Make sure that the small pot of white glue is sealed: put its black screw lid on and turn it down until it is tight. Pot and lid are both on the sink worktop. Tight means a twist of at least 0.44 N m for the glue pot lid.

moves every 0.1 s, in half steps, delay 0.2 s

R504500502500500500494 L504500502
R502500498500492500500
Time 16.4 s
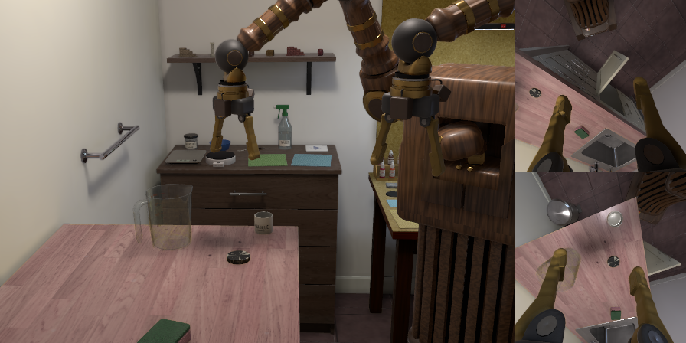C517 R486584564501600500578499437100e551489585 L564572492500600500578500437100e638492509

R503504492500482500491
R503512478500458500500
R505520462500434500494
R506530446500410500500
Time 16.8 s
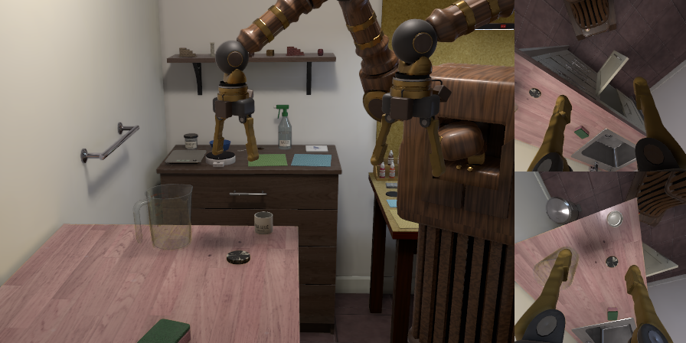C517 R486585563501600500583499444088e550489585 L564572492500600500578500437100e637492509

R506536438500394500494
R506540434498386502500
R506542434498384502500
R506548438498384500500
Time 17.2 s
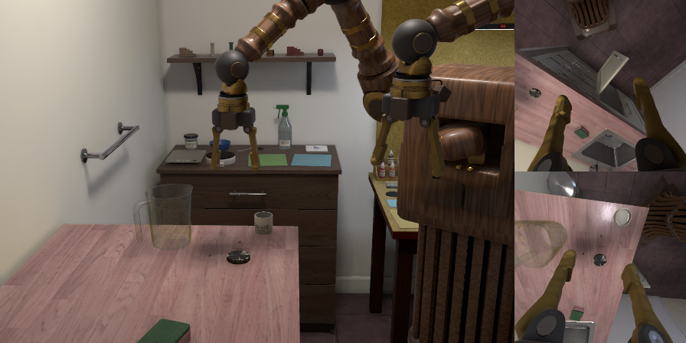C517 R486591553501600501600499495076e544492586 L564572492500600500578500437100e637492509

R506550440498384500500
R506556444498384500500e434566464
R505560448498384502500e436570462
R507564456498384502500
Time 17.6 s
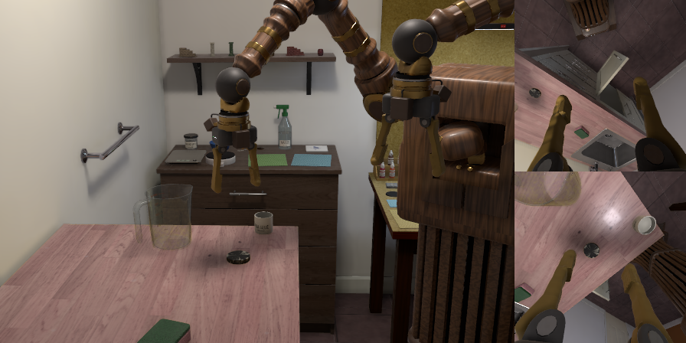C517 R487599543501600500582499557076e535498586 L564572492500600500578500437100e637492509

R505568462498382502500
R504572472500384500500
R503574482500386500500
R503568490498398500500
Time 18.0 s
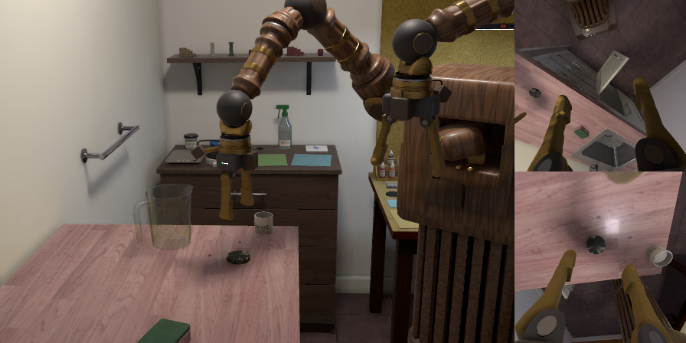C517 R487610536500600501530499595076e527506584 L564572492500600500578500437100e638492509

R502560496498412500500
R502544500498432502500
R502530502498454502500
R504516502498472502500
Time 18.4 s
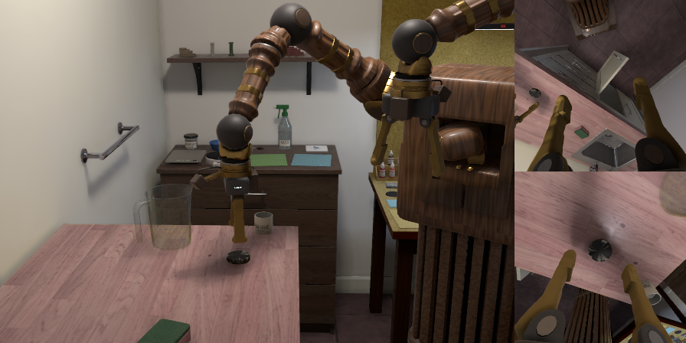C517 R487621534501600500479500598076e521514585 L564572492500600500578500437100e638492509

R504508504500486500500
hold
hold
hold
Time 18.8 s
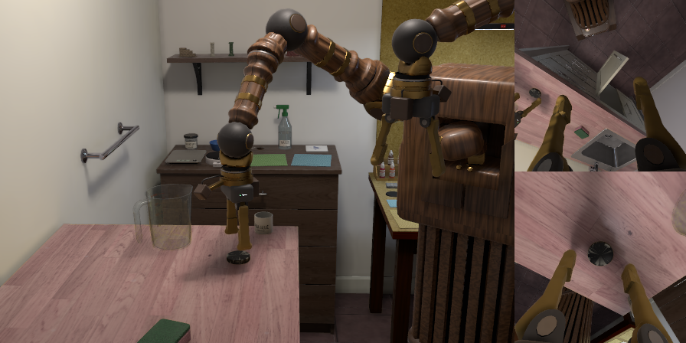C517 R487623534500600500467500594076e519516585 L564572492500600500578500437100e637492509

hold
hold
hold
R504496506
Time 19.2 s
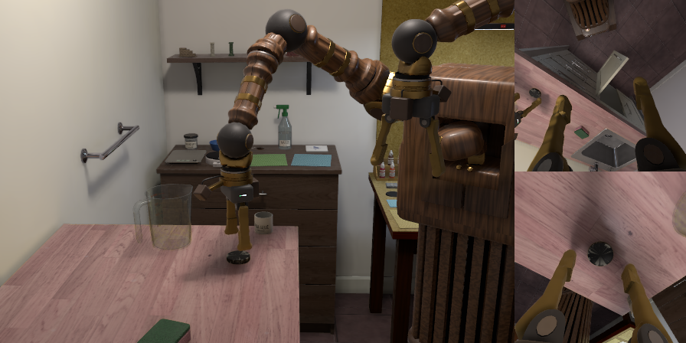C517 R487623534500600500467500594076e519516585 L564572492500600500578500437100e637492509

hold
hold
hold
hold
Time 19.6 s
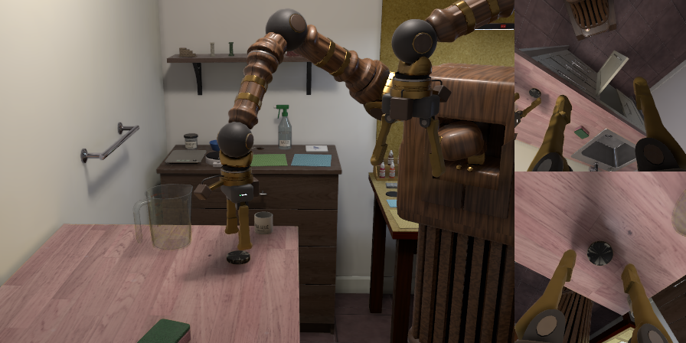C517 R487623534500600500467500594076e519515585 L564572492500600500578500437100e637492509

R504504502
R504510502
R504520502
R502528502500498502500
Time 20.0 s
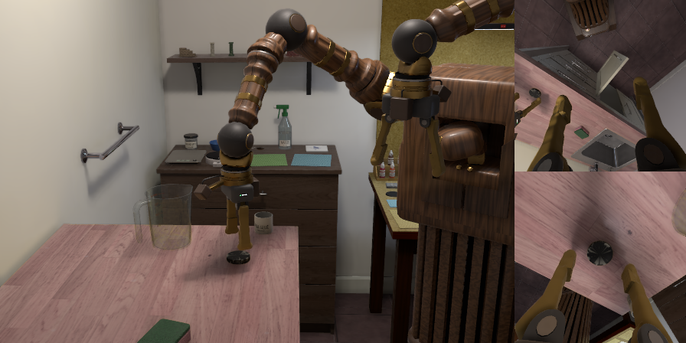C517 R488624534500600500467500594076e519516585 L564572492500600500578500437100e637492509

R502534502
R502534504
R502530504
R502526504
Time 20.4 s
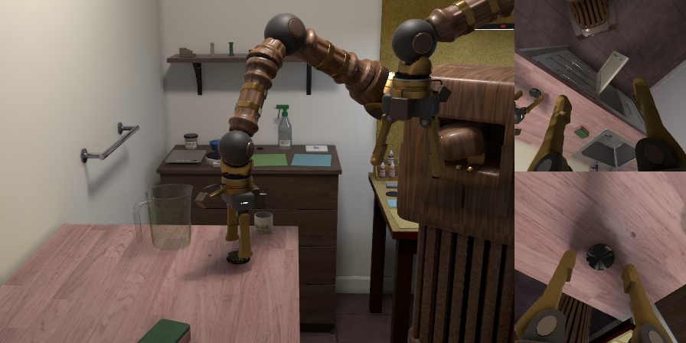C517 R488629534500600500466500594076e518518583 L564572492500600500578500437100e637492509

R502518502
R502512502
R502506502
hold
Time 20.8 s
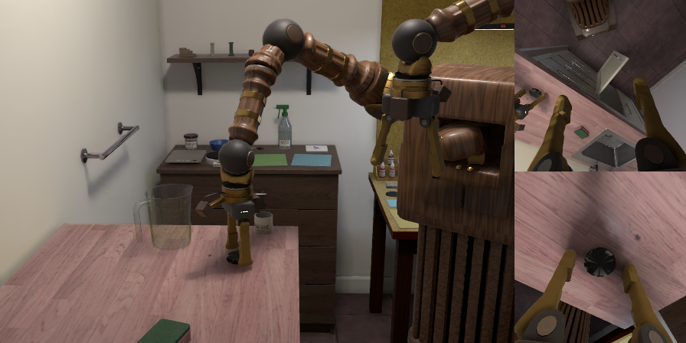C517 R487633534500600500466500594076e517521582 L564572492500600500578500437100e637492509

hold
R502498504500500500460
R502498504500500500460
R502498502500500500460
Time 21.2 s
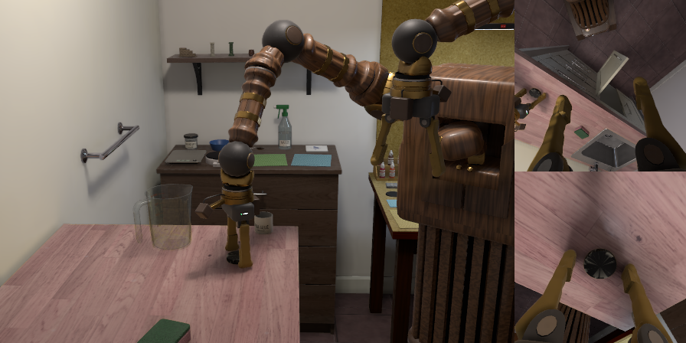C517 R487633534500600500466500594075e517521582 L564572492500600500578500437100e637492509

R504498502500500502460
R504498502500500502490
R504498504500500500490
R502498504500500500490
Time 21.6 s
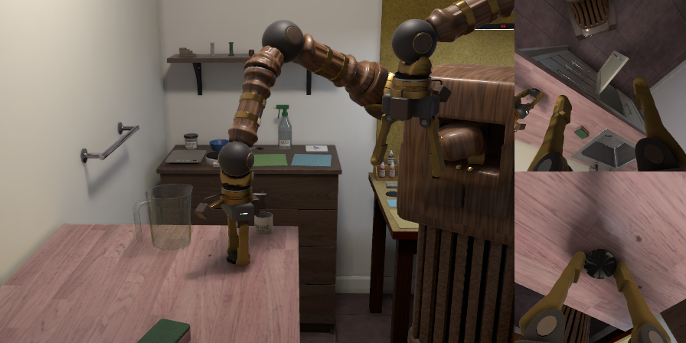C517 R487633534500600500466500594048e517521581 L564572492500600500578500437100e637492509

hold
hold
hold
hold
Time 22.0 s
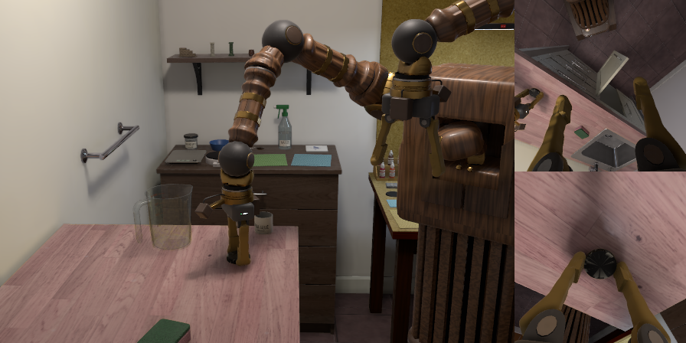C517 R487633534500600500466500594048e517521582 L564572492500600500578500437100e637492509

hold
R502484502
R504464504
R509434517500496502500
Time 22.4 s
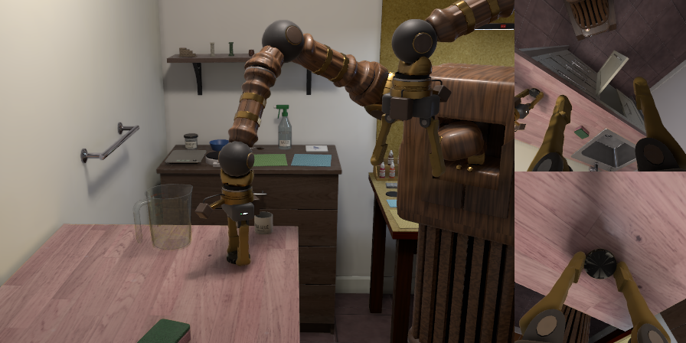C517 R487633534500600500466500594048e517521582 L564572492500600500578500437100e637492509

R518410533500494502500
R532408566500488502500
R544422595500482502500
R554450618500476502500
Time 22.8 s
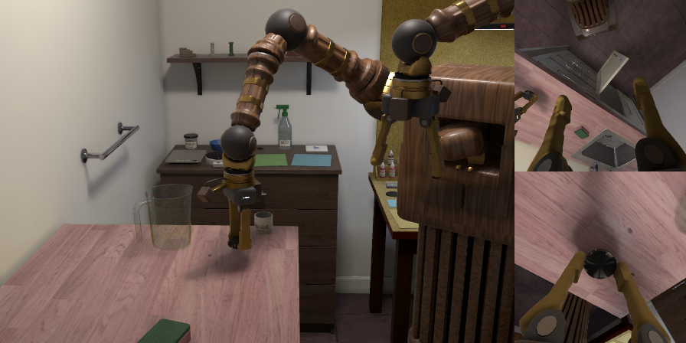C517 R489621538499600499463500593048e520512589 L564572492501600500578500437100e637492509

R559472630502474502500e521462574
R561488634502474502500e519470569
R561496630502474500500e520478563
R554500616500476500500
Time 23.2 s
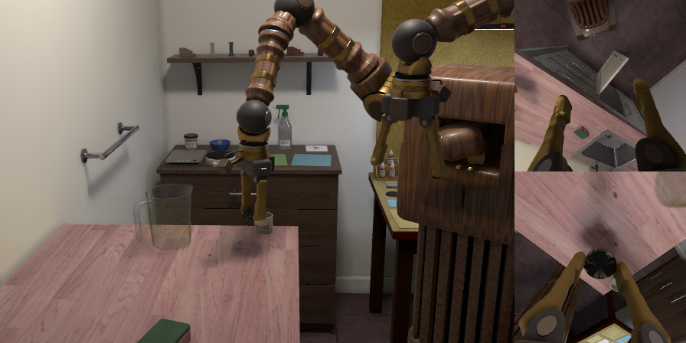C517 R498615557497600498451500587048e526502605 L564572492501600500578500437100e637492509

R545502599500480500500
R533502572502486502500
R523500550
R514500529502496500500
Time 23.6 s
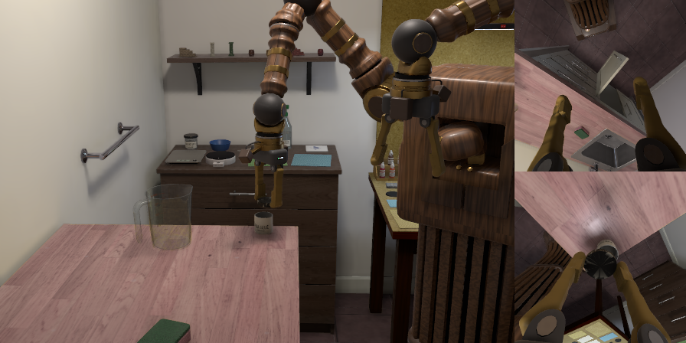C517 R505615573497600497441501581048e532497617 L564572492501600500578500437100e637492509

R507498518
R505500510500498500500
hold
R502498504
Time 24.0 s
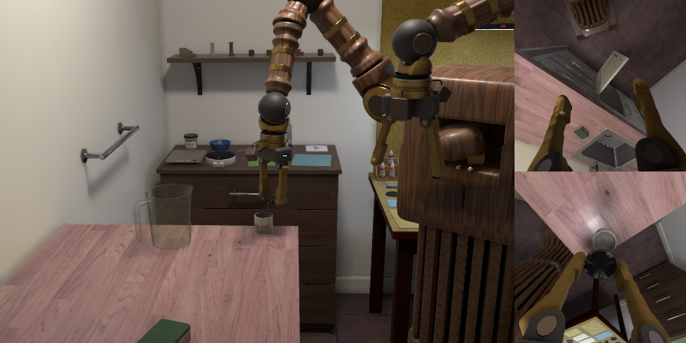C517 R507615577498600498440500580048e533497618 L564572492500600500578500437100e637492509

hold
hold
hold
hold
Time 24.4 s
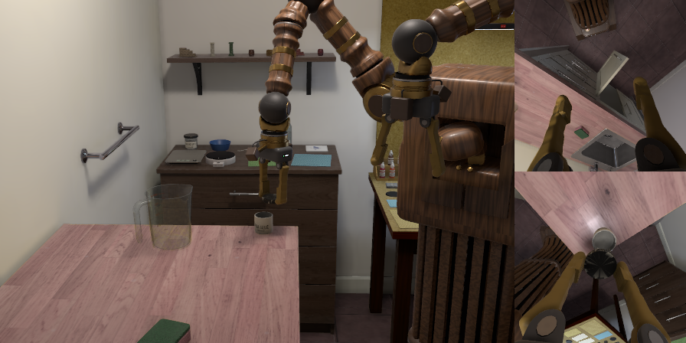C517 R507615577497600498440500580048e533497618 L564572492500600500578500437100e637492509

R498502500502500498500
R492506495504500494500
R483512489509500489500
R475516484511500485500
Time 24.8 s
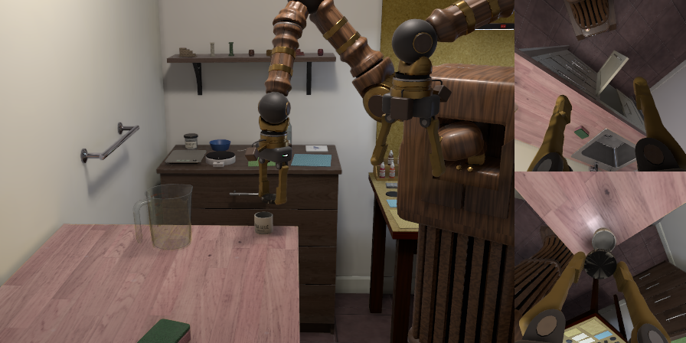C517 R506615576498600499440500580048e532497618 L564572492500600500578500437100e637492509

R473520482513500483500
R475522484513500483500
R483520489511500485500
R490518495509500489500
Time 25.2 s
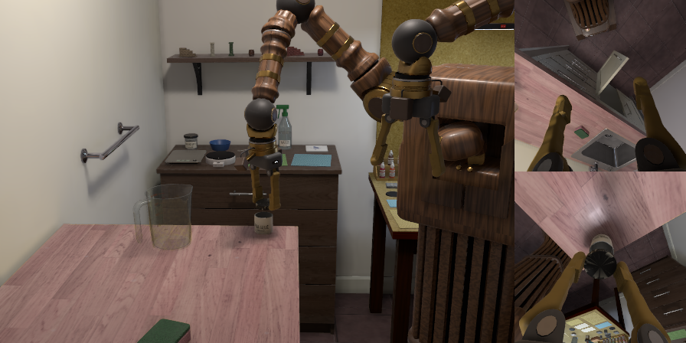C517 R502618573507600506440500580048e524504616 L564572492500600500578500437100e638492509

R496514500
R502510502
R504504504
R506502506
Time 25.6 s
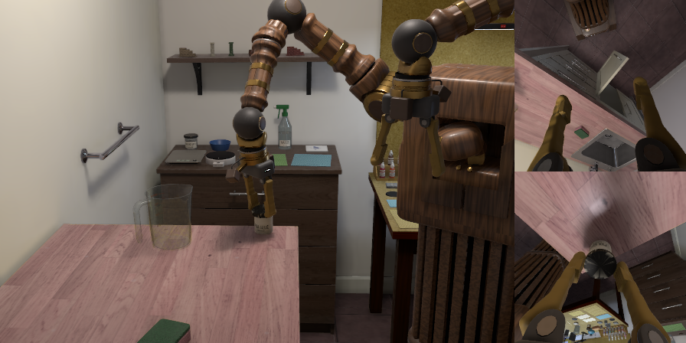C517 R501621572513599510440500580048e521508613 L564572492500600500578500437100e638492509

R507500509
R507500509
R505500508498500504500
R506502506495500508500
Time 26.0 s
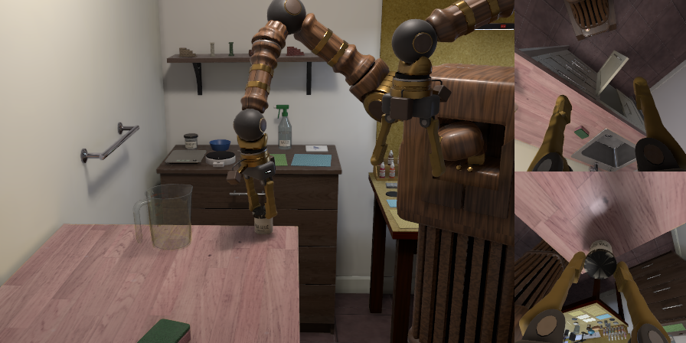C517 R501622573513599510440500580048e521508613 L564572492500600500578500437100e637492509

R504502506491500513500
R502504504489500517500
R502504504487500517500
R502506504489500515500
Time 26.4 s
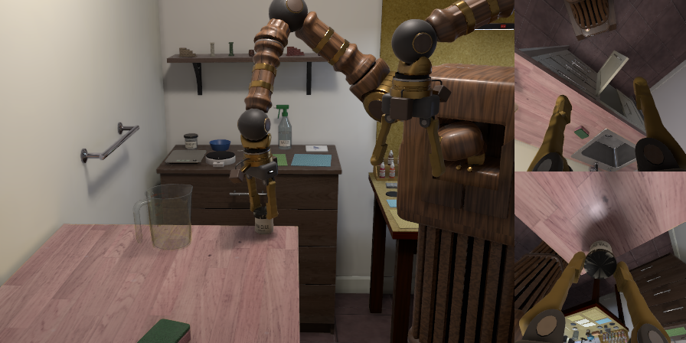C517 R502622573507600506440500580048e522506613 L564572492500600500578500437100e637492509

R502506504491500511500
R502506502
hold
hold
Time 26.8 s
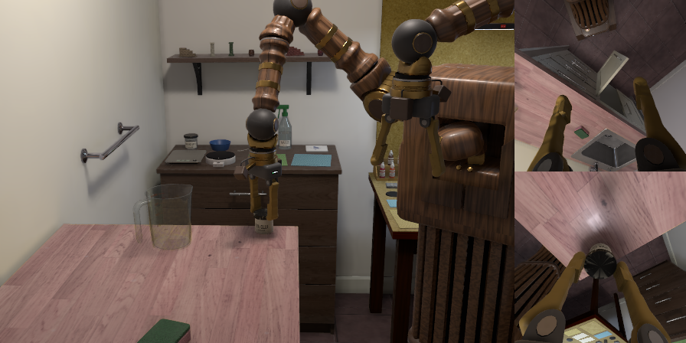C517 R502624573500600500440500580048e524504612 L564572492500600500578500437100e637492509

hold
hold
R502510504500518500500 L498502506504496500494
R502516504500540500500 L493508510512492501488
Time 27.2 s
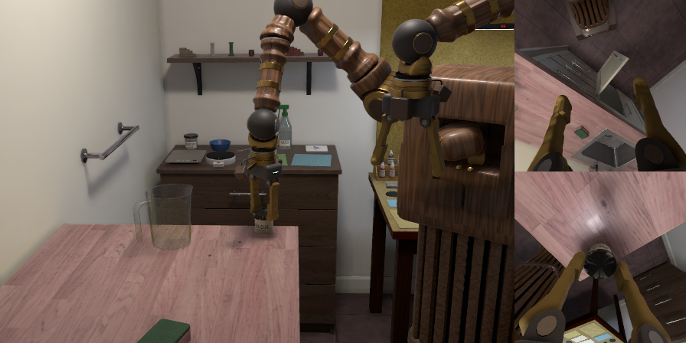C517 R502624573500600500440500580048e525504612 L564572492500600500578500437100e637492509

R502516504500576500500 L483520517524486500500
R502516504500608500500 L472530522536478500494
R502518504500630500500 L464540526546472499500
R502518504500640500500 L462544530550468499500
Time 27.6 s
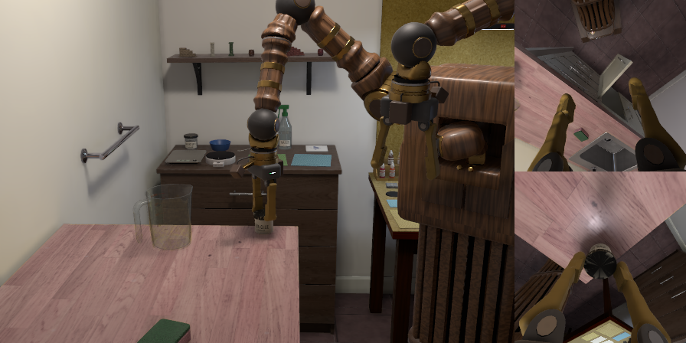C517 R502624573500600500469500595048e526502607 L562575494500599510582506442082e635495505

R502518504500642500500 L460544531552466499500
R502518504500644500500 L458544531554466502500
R502518504500644500500 L458544531554466502500
R502518504500644500500 L458544531554466502497
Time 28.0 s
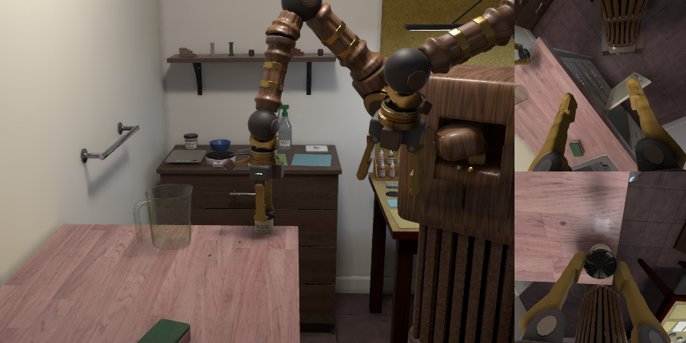C517 R502624573500600500545500590048e529500599 L556582498496593538590519462082e630504494

R502518504500644500500 L458542529554466500500
R502518504500644500500 L458542531554466500500
R502518504500646500500 L458542529554466500500
R502518504500646500500e501528422 L458542529554466502500
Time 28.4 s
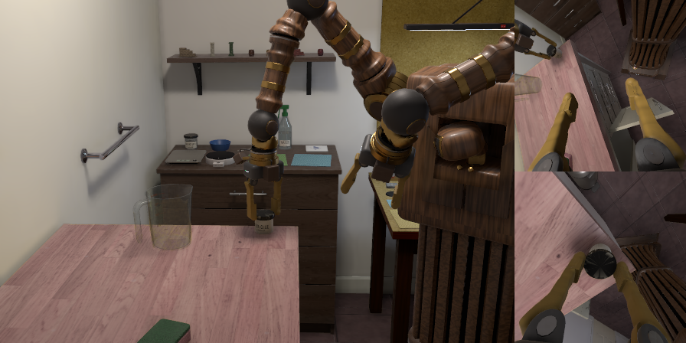C517 R502624573500600500595500531048e532499591 L549589503487577562595527487079e627516484

R502518504500644500500 L456542527554466502500
R502518504500644500500 L456542527554466502500
R502518504500644500500 L456540527554466500500
R502518504500646500500 L456540527552466499500
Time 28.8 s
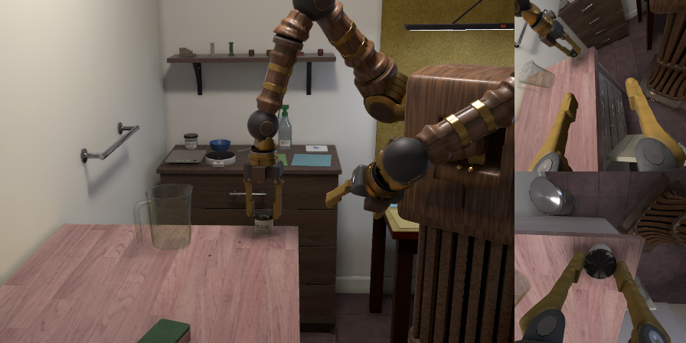C517 R502624573500600500589500454048e535499584 L542596507474556579595527513079e626531476

R502518504500646500500 L458540527552466499500
R502518504500644500500 L458540525554466500500
R504518504500644500500 L458542523554464500500
R504518504500644500500e516550407 L458540523552466499500
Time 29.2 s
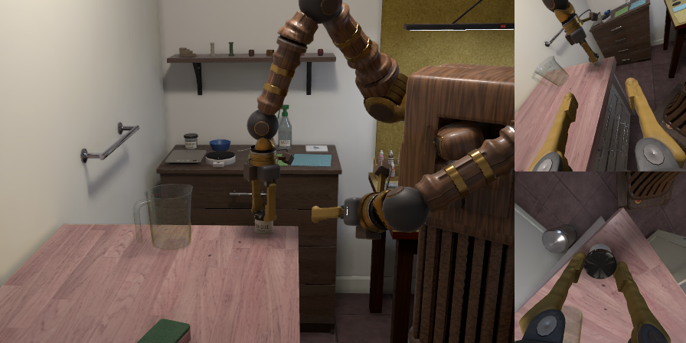C517 R502624573500600500528500404048e538500576 L534602511458531585591519537079e625547471

R504518504500644500500 L460536521548468501500
R504518504500640500500 L467532518542472501500
R504518504500618500500 L477524515532478500500
R504518504500590500500 L483516509522484499500
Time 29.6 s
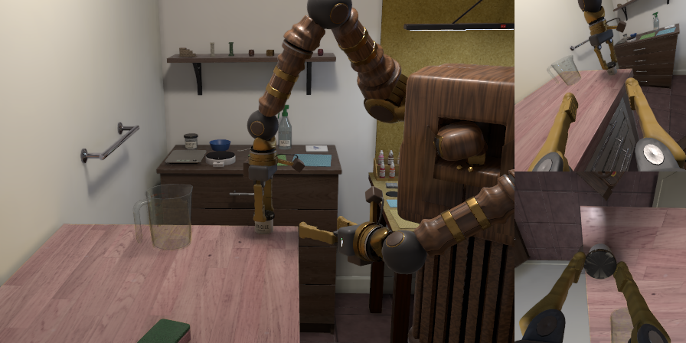C517 R502624573500600500452500412048e542504567 L528608514444508582583506556079e625564470

R502518504500556500500 L491508507
hold
hold
hold
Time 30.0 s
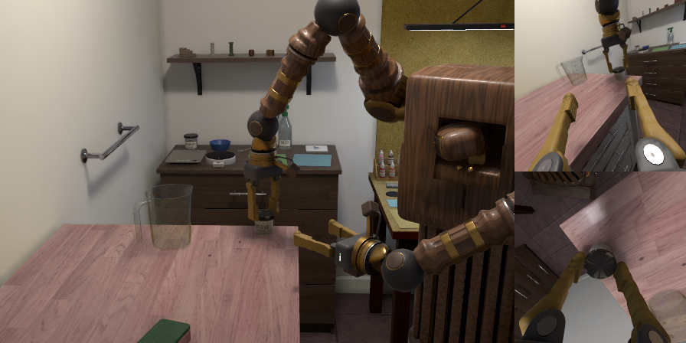C517 R502624573500600500422500438048e544506562 L526611515438500579579500562079e626570470

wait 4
L500500504
L500500506
hold
hold
hold
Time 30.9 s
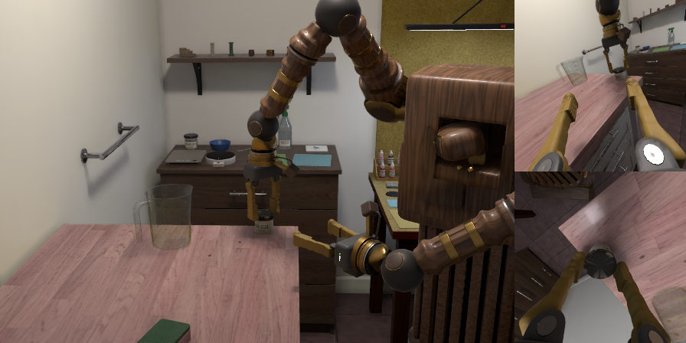C517 R502624573500600500421500439048e544506561 L525611515438500579579500562079e626570470

hold
R502498504
R502478502
R504450502
R506424498500498500500 L506496502
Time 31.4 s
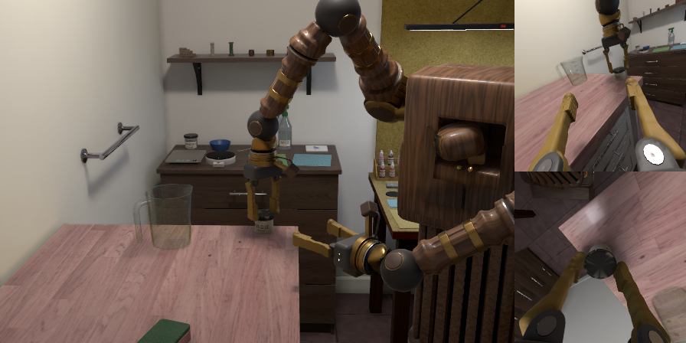C517 R501624573500600500421500439048e545506561 L525611515438500579579500562079e626570470

R509414485500488500500
R510418469500474500500e564494466
R516436445500448500500e549490481
R523456425500424500500e535490492
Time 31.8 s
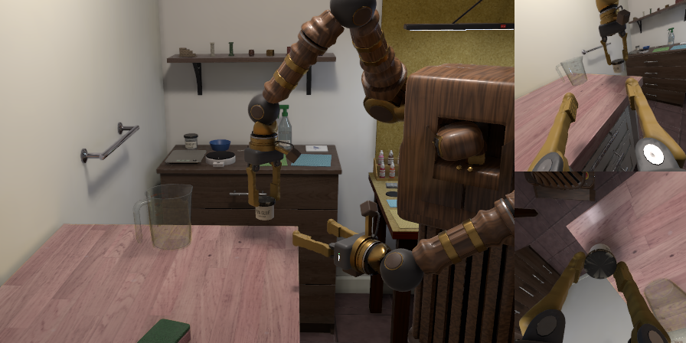C517 R502612571500600500424500435048e555501560 L525611515438500579579500562079e626570470

R526476414500402500500e518496495
R526488408500392500500
R526494406498386498500
R528498404498384498500
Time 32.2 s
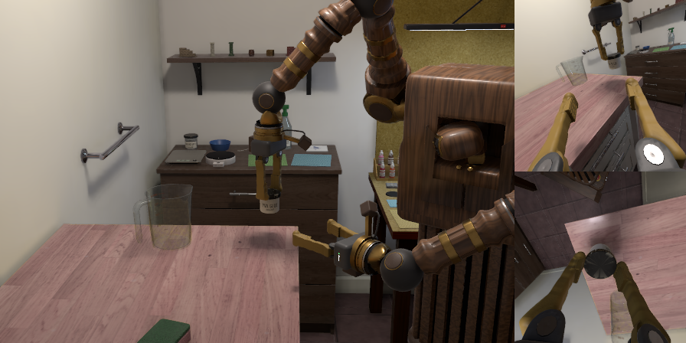C517 R506606558500600501463501407048e562497561 L525611515438500579579500562079e626570470

R528498406498382498500 L497500510
R528498406498384500500 L489502519
R526498414498396500500 L476506536
R523498425498410500500 L464508552
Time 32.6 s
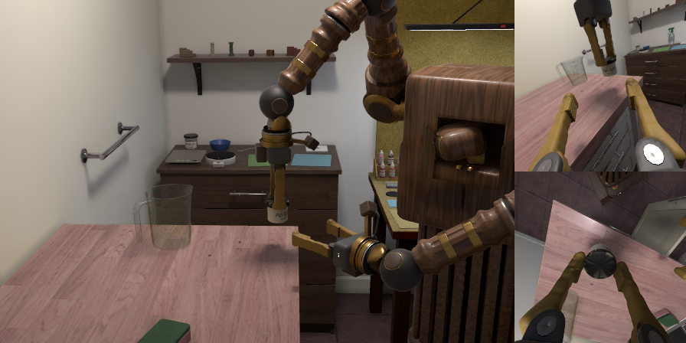C517 R510606542500600501528501404048e563496562 L524611516438500579579500562079e625570471

R518498445498432500500e480528473 L456508565
R512498465498452500500 L453506569
R509498481 L455502567
R505498492500488500500 L462500560502498500500
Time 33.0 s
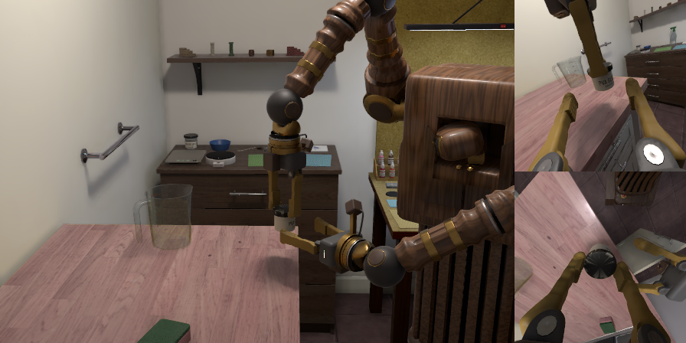C517 R513606531500600500566500425048e563497561 L517613524439500579579500561079e618573478

L471498548
R502498502 L482498535502498500460
L493498520500500500460
L499498510500500500460
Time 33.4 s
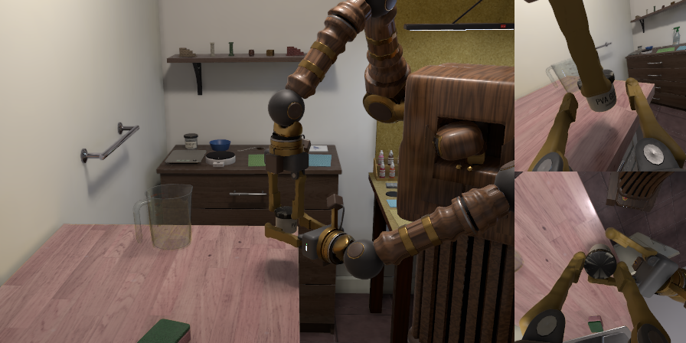C517 R513606530500600501570500428048e563497561 L511613533438499579579500562076e613575485

L504498506500500500460
L506498504500498500460
hold
hold
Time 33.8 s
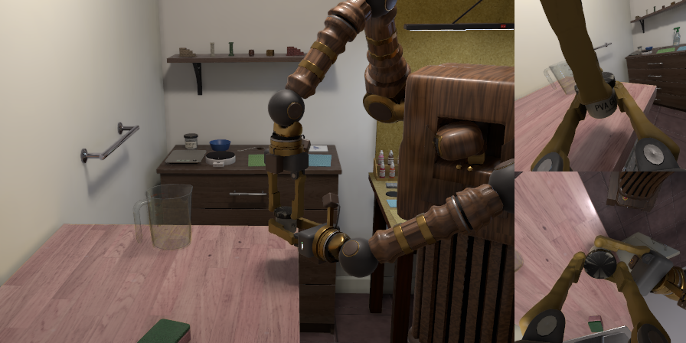C517 R513606530500600501570501428048e563497561 L510613534439499579579500561037e612576486

hold
hold
R504498504500518500500
R504498504500538500500
R504498504500572500500e490528473
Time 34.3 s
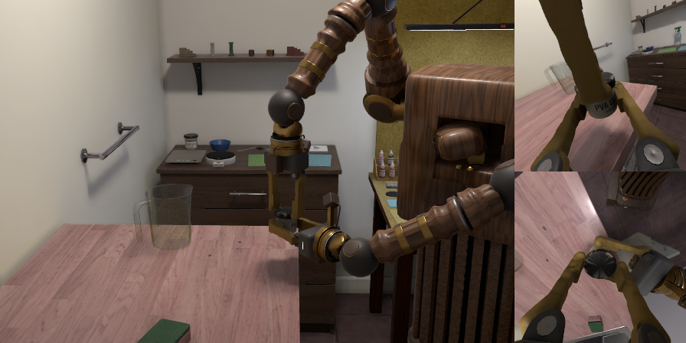C517 R513606530500600501568501427048e563497560 L510613534438500579579500562037e613576485

R504498502500602500500e484526477
R502500502500622500500e479524481
R502498502498630500500e479522481
R504500504498634500500e481524479
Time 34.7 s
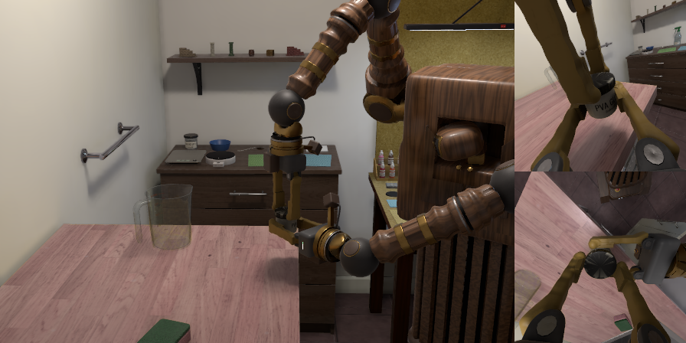C517 R513606530500600501527501404048e564497560 L510613534438500579579500562037e613576485

R504498504500634500500e481524479 L506498502
R504498504500630500500e481524481
R504498504500620500500e479522481
R502498502500604500500e481522481
